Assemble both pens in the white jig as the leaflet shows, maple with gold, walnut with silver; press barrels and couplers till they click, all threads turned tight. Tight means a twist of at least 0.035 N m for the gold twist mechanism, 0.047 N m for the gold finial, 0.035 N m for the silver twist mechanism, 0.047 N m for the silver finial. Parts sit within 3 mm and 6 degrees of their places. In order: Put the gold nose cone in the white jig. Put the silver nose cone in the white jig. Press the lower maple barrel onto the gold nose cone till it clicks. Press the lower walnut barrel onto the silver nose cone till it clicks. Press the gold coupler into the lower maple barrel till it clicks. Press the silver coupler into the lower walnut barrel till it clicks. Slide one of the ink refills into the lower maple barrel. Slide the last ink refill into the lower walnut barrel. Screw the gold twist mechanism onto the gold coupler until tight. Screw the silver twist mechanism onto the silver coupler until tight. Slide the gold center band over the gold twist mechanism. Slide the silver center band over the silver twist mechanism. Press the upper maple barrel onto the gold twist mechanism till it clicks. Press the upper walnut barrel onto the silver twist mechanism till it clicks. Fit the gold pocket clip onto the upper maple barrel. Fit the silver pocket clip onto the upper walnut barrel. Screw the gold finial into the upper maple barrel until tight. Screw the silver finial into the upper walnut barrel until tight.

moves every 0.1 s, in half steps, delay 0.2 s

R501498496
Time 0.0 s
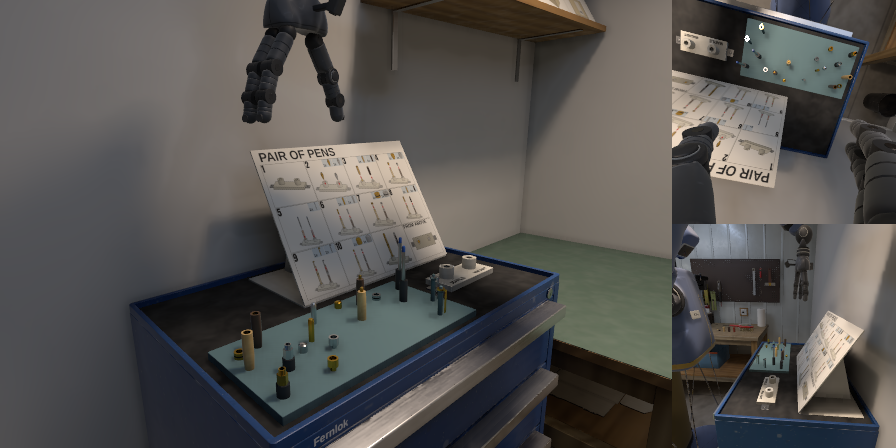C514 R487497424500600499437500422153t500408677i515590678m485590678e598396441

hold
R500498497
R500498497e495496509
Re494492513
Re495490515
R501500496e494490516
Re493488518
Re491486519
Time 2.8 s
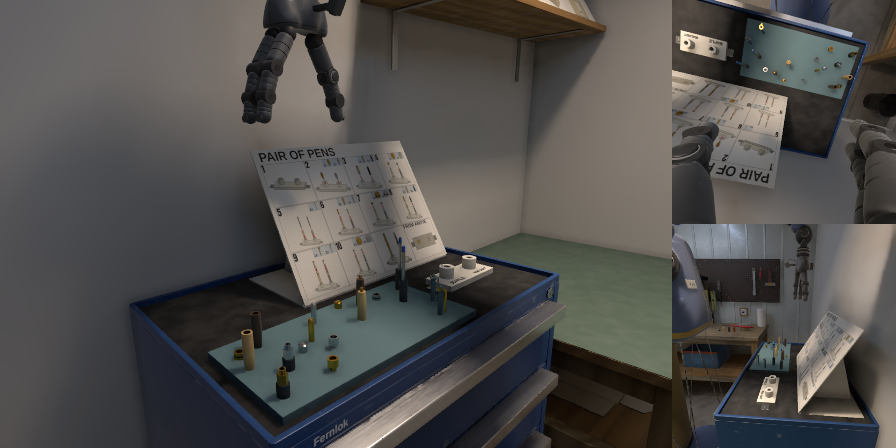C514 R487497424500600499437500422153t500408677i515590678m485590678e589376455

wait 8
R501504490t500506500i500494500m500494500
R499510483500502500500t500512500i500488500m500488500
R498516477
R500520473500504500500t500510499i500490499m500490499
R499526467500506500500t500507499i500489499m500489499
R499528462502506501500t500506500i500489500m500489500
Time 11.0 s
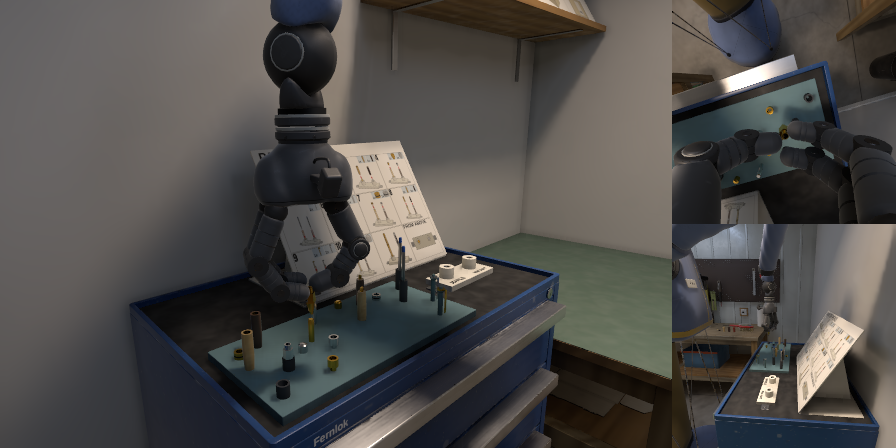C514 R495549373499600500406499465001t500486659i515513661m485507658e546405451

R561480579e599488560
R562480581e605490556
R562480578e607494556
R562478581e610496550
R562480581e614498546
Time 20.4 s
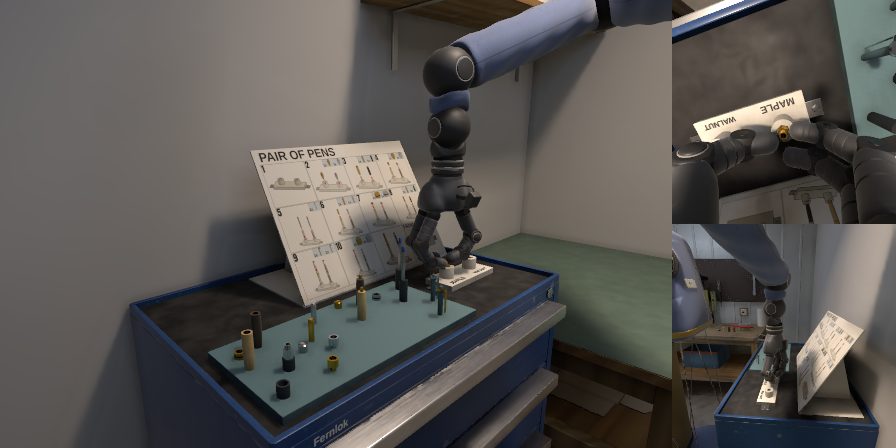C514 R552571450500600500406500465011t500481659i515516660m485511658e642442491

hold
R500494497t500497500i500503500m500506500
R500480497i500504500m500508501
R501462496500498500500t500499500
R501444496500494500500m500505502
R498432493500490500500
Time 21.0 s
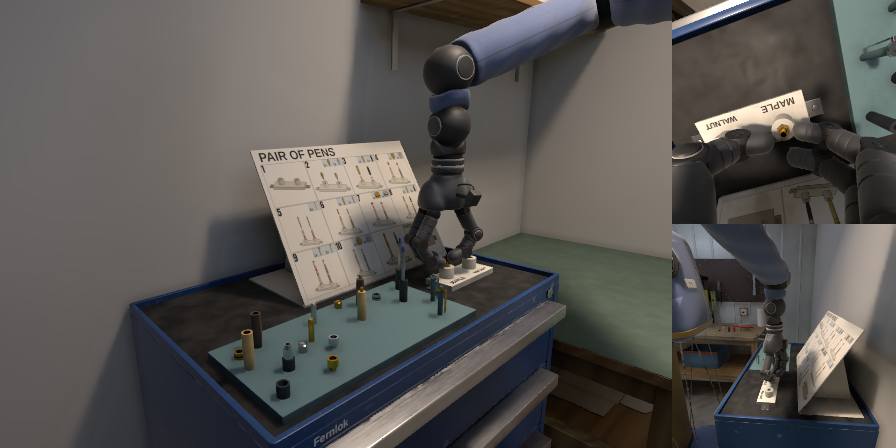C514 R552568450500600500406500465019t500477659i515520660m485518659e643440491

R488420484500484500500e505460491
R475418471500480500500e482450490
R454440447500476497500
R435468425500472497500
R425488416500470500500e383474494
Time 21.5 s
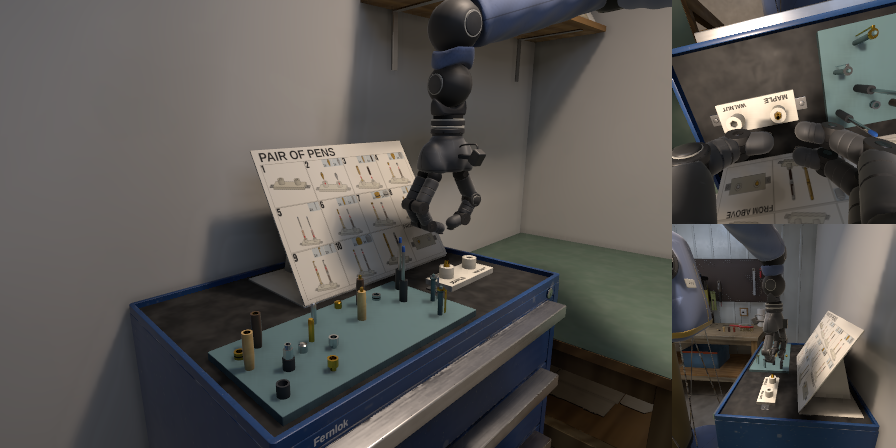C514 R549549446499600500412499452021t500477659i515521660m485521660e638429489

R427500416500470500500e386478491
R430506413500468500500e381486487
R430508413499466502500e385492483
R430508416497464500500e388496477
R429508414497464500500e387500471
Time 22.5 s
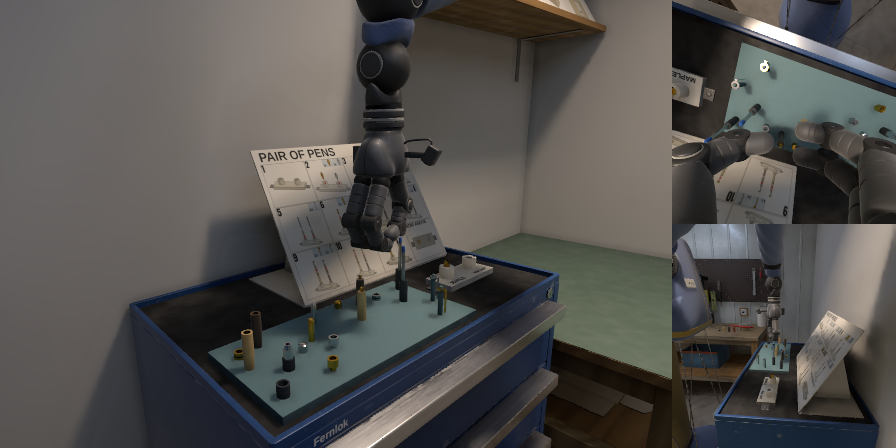C514 R518549410501600500445501417021t500478659i515521660m485521660e587421480

R498498499
hold
B498500499
B487500499
B471500500
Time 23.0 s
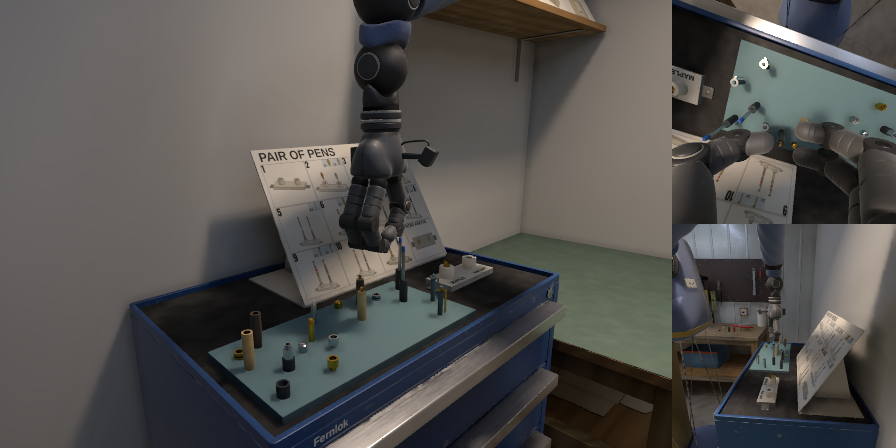C514 R518549411501600500445501417021t500478659i515521660m485521660e588421480

B459500500
B454500500
B458500500
B468500500
B483500500
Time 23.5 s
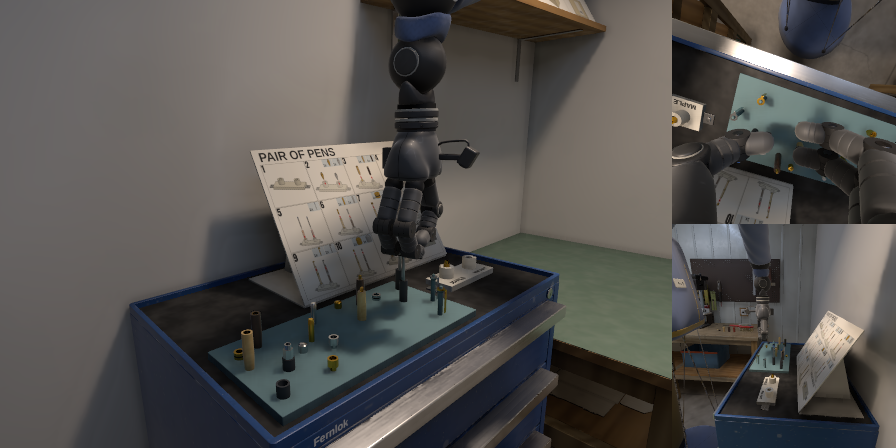C514 R534548398500600501445501417021t500478659i515521660m485521660e604420467

hold
hold
hold
hold
hold
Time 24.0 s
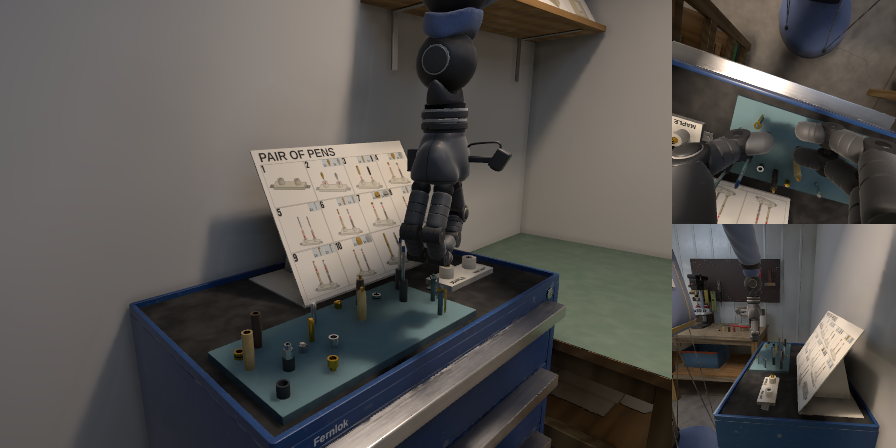C514 R536550396501600500445500417021t500478659i515521660m485521660e607421465

hold
hold
hold
R485502493500498500500
R472502484500496500500
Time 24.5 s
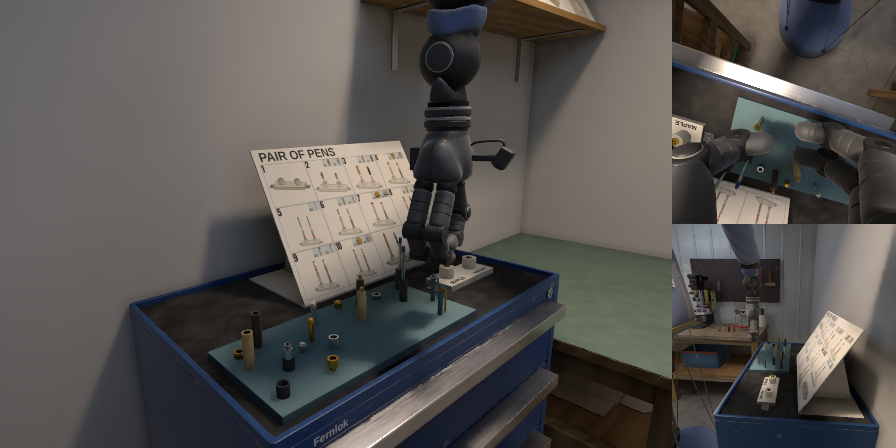C514 R538549395500600500445501417021t500478659i515521660m485521660e607421465

R458506475500492500500
R447508470502490501500
R432512468502486501500e433506474
R422516465500480500500e424508469
R416518459500476500500e421514466
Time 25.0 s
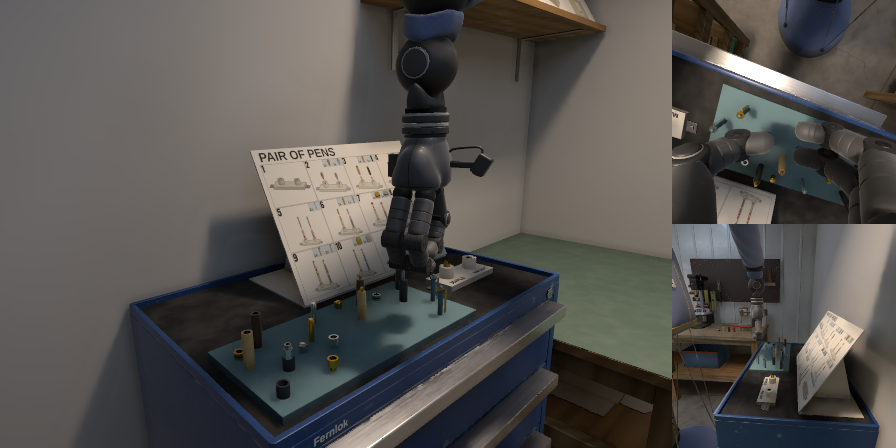C514 R529551391500600500449501414021t500478659i515521660m485521660e597422461

R410518457500476503500e421518463
R410518457500476503500e422518459
R412518458499476502500e424518456
R419518459499478502500e432520457
R426518463500482503500e439518458
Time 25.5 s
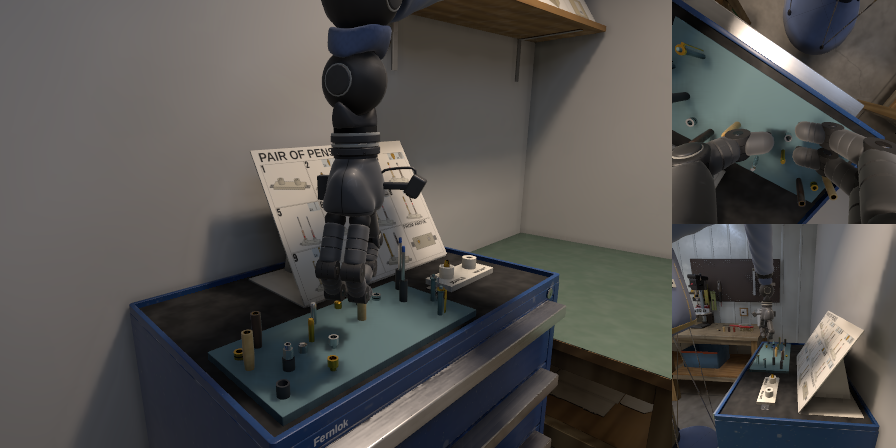C514 R502557379501600500471500404021t500478659i515521660m485521660e569425447

R438516471500488503500
R450516475502494501500
R465516483
R478516486500498503500
R491508492
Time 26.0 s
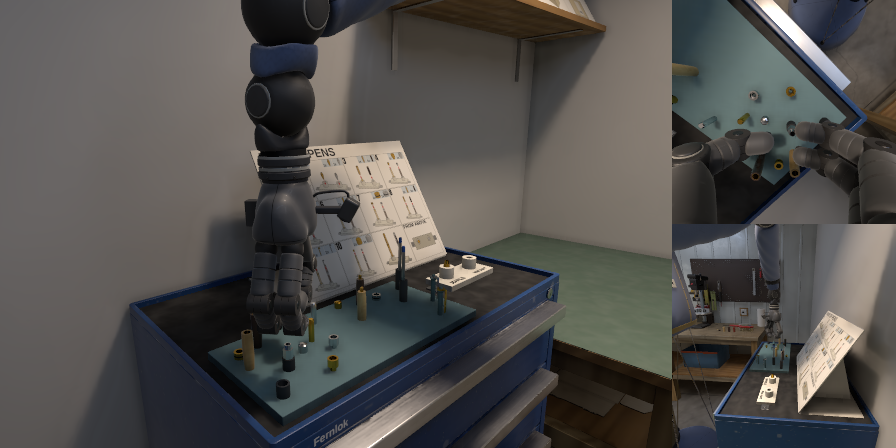C514 R485562372501600500483500401021t500478659i515521660m485521660e556429438

hold
hold
R500498497
hold
R500502497
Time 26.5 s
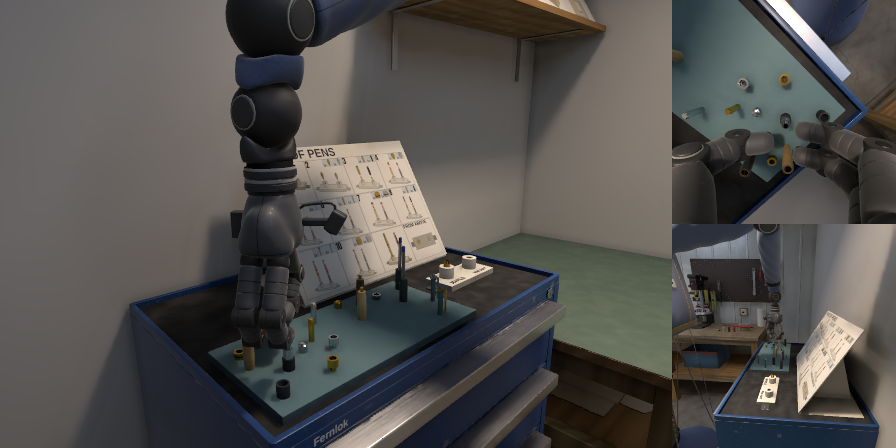C514 R482565370500600500484500401021t500478659i515521660m485521660e554431437

R501510496
R502518494
R502522494
R501520496
R501516496
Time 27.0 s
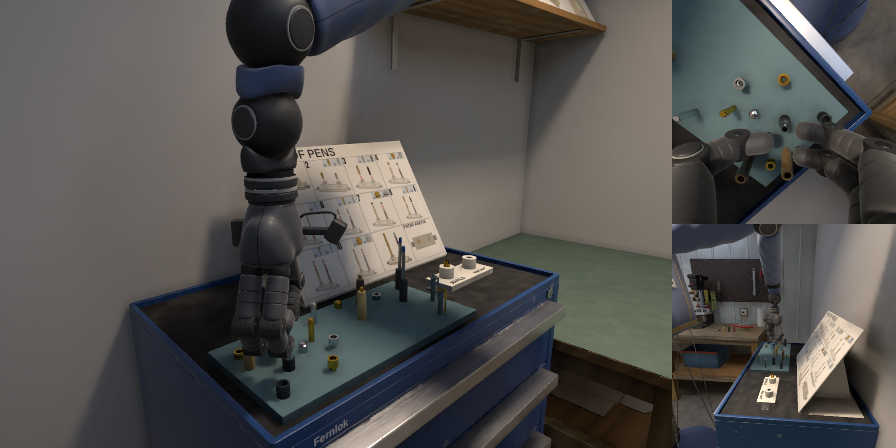C514 R483569370500600500484500401021t500478659i515521660m485521660e553434437

R501508496
hold
hold
Rt500505500i500496500m500496500
Rt500506500i500495500m500495500
Ri500495500m500495500
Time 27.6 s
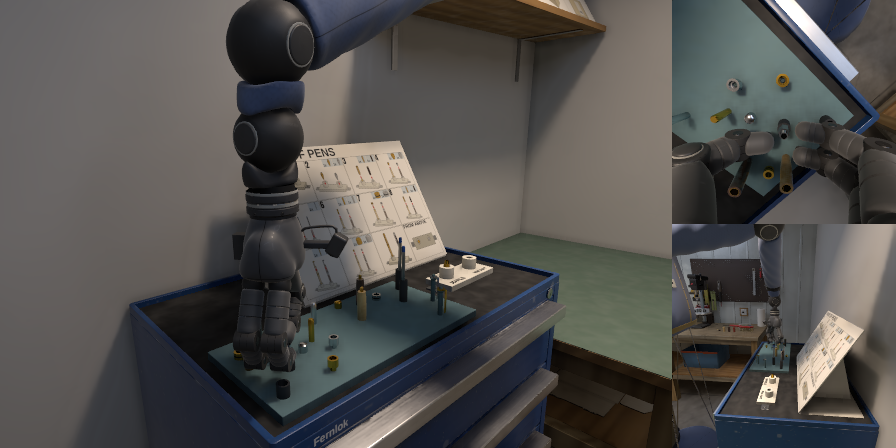C514 R483571369500600500484500401021t500478659i515521660m485521660e552436437

Rt500504500i500495500m500495500
Rt500503500i500495500m500495500
Rt500503500i500495500m500495500
Rt500503500i500495500m500495500
Rt500504500i500495500m500495500
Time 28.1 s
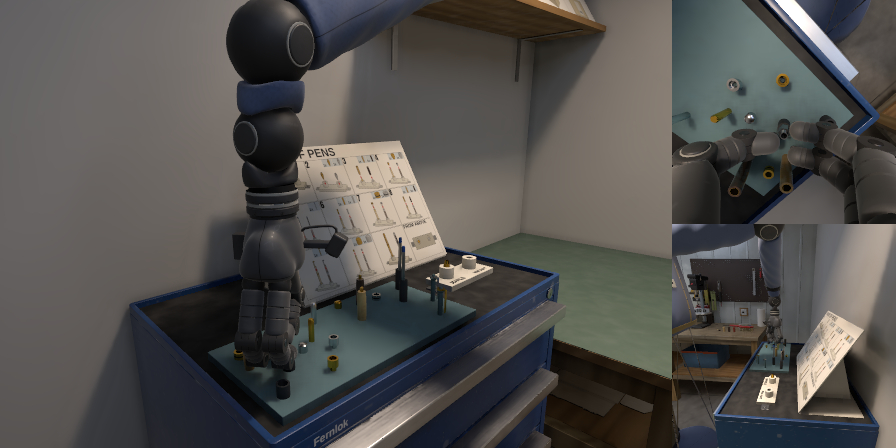C514 R483571370500600500484500401007t500485659i515514660m485514660e552436437

Rt500500499i500499500m500499500
Rt500501498i500498498m500500499
Rt500503497i500496497m500499498
Rt500504497m500498498
hold
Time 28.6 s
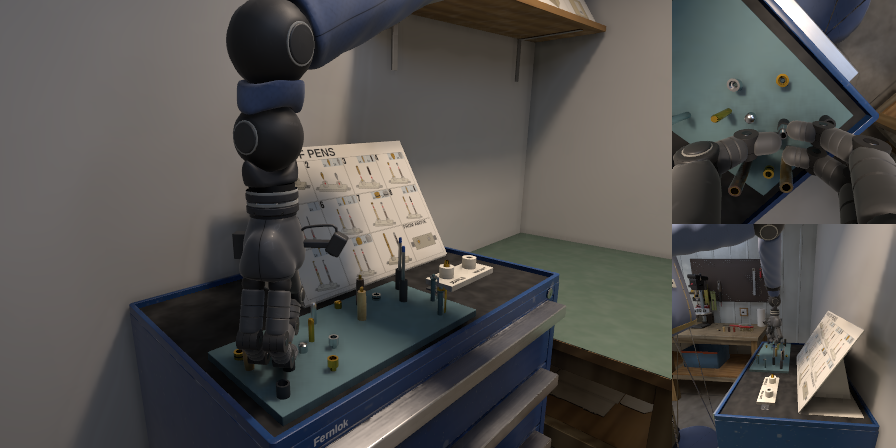C514 R483571369500600500484500401003t500485659i515512661m485510660e552436437

Rt500505498i500495498m500498500
Ri500494497
Rm500499500
hold
R500496497
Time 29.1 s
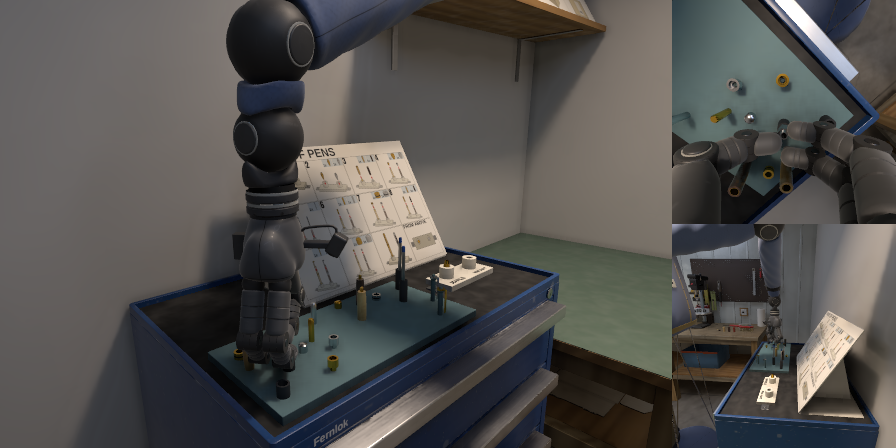C514 R483571370500600500484500401002t500486659i515513661m485507659e552435437

R500484497
R500466497e504476495
R500448497
R504436498
R515428513
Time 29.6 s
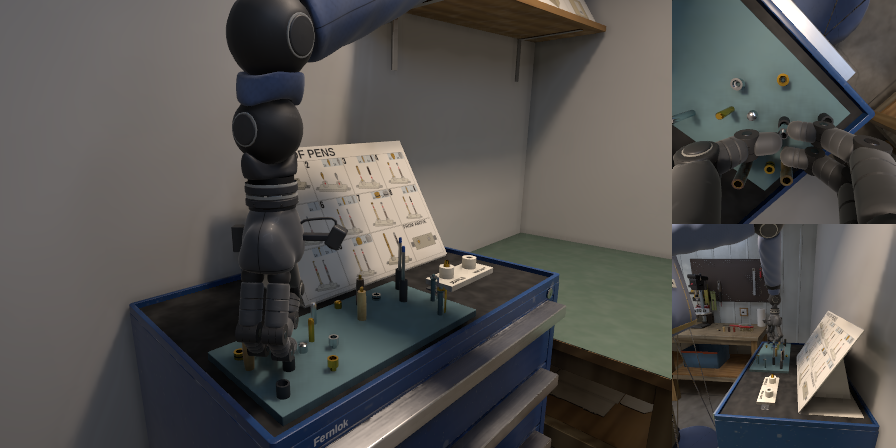C514 R482568370500600500484500401001t500486659i515513661m485507658e553432437

R530428529
R548440549e564458536
R560458565e576470547
R565474569e580484551
R568484572e583492551
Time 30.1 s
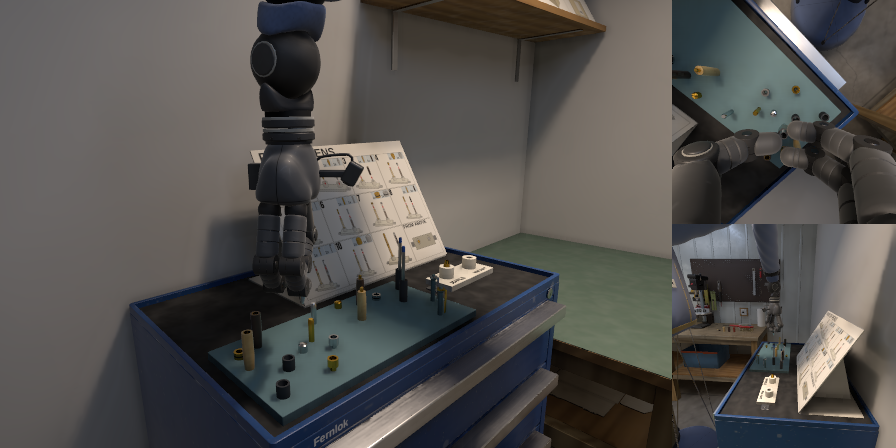C514 R491549378499600500484500401001t500486659i515513661m485507658e570419445

R568488572e583498548
R568488572e587498546
R569488573e591496542
R569488570e591500539
R569488570e592500534
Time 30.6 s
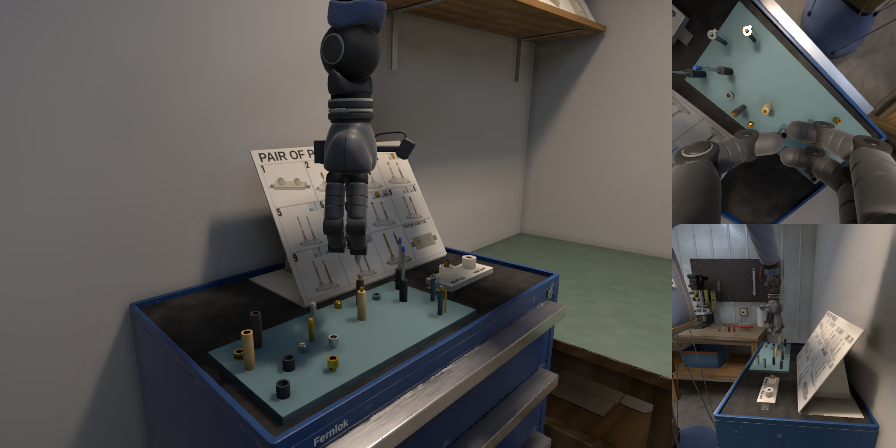C514 R510545400499600500484500401001t500486659i515513661m485507658e595416459

R568488572
R569488573
R569488573e595508524
R568488572e595504519
R568488572e595508516
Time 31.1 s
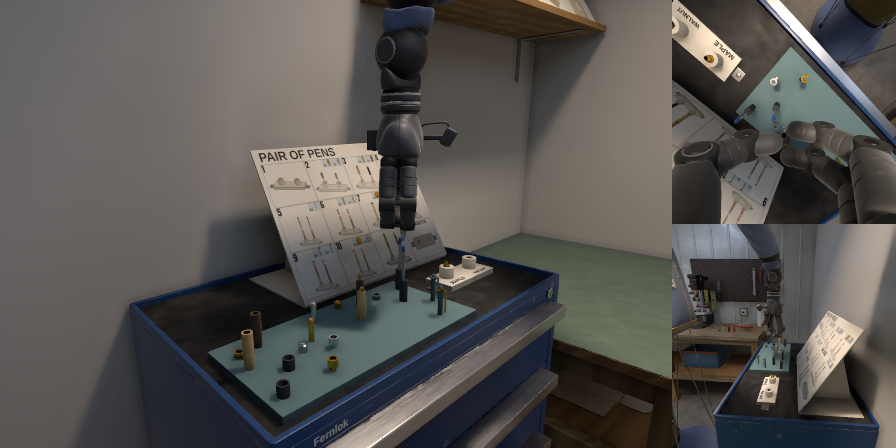C514 R529543421499600500484500401001t500486659i515513661m485507658e623417467

R568488572e596514514
R569490570e592516510
R568490572e590516506
R568492572e587520504
R568502572e582528502
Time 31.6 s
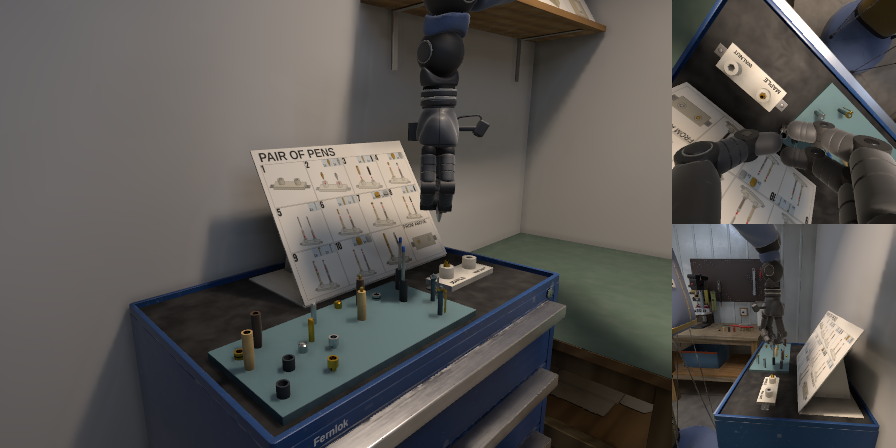C514 R548540442499600500484499401001t500486659i515513661m485507658e650420471

R565518569t500504498i500493496e574534503
R548542549e549536505
R529562528
R511564512
R502556501
